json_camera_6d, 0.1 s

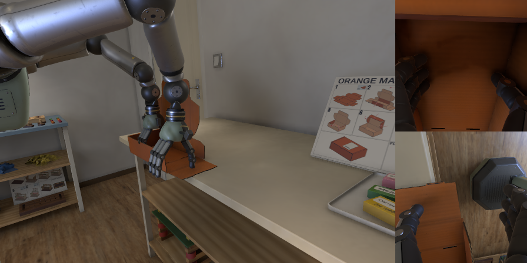R -73 110 768, -4 99 17, -81 7 -59, 118, tips 0 -67 146, 23 68 147, 0 68 147, -23 68 147. L -174 67 1043, 7 97 24, 83 -19 53, 94, tips 0 55 145, 23 -57 147, 0 -56 147, -23 -57 146. Base. Camera 326, -7 -97 -24
{"right": {"position": [-0.073, 0.110, 0.768], "rotation": [0.589, 0.156, -0.793, -0.807, 0.069, -0.586], "gripper": 0.118, "thumb": [0.000, -0.067, 0.146], "index": [0.023, 0.068, 0.147], "middle": [0.000, 0.068, 0.147], "ring": [-0.023, 0.068, 0.147]}, "left": {"position": [-0.174, 0.067, 1.043], "rotation": [-0.558, -0.165, 0.813, 0.827, -0.192, 0.529], "gripper": 0.094, "thumb": [0.000, 0.055, 0.145], "index": [0.023, -0.057, 0.147], "middle": [0.000, -0.056, 0.147], "ring": [-0.023, -0.057, 0.146]}, "base": [0.000, 0.000, 0.000]}

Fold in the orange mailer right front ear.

{"right": {"position": [-0.082, 0.088, 0.795], "rotation": [0.670, 0.138, -0.729, -0.742, 0.145, -0.655], "gripper": 0.102, "thumb": [0.000, -0.059, 0.145], "index": [0.023, 0.057, 0.147], "middle": [0.000, 0.057, 0.147], "ring": [-0.023, 0.058, 0.147]}, "left": {"position": [-0.173, 0.075, 1.045], "rotation": [-0.559, -0.160, 0.814, 0.825, -0.203, 0.527], "gripper": 0.096, "thumb": [0.000, 0.058, 0.145], "index": [0.023, -0.057, 0.147], "middle": [0.000, -0.055, 0.147], "ring": [-0.023, -0.057, 0.146]}, "base": [0.000, 0.000, 0.000]}
